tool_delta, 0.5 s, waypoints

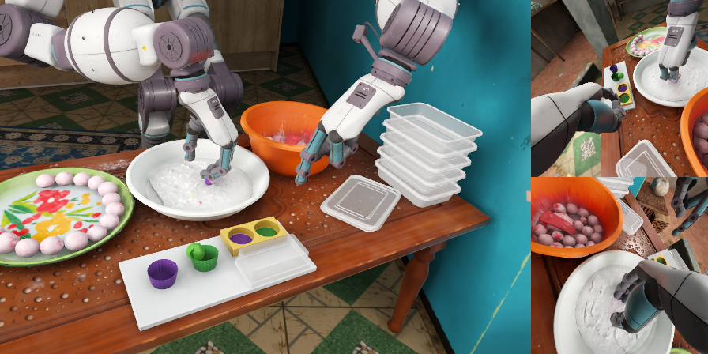R -98 451 758, -34 93 17, 82 38 -42, 30, tips 21 33 153, 33 83 155, 9 83 155. L 167 365 648, 8 97 21, 72 -21 67, 0, tips 44 -96 117, 41 -136 149, 7 -50 81. Camera 504, 5 53 85, 100 -9 0

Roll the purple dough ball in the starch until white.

R500468507525500500501t500500500i500500500m500500500 L500500500t501500500i500500500m500500500
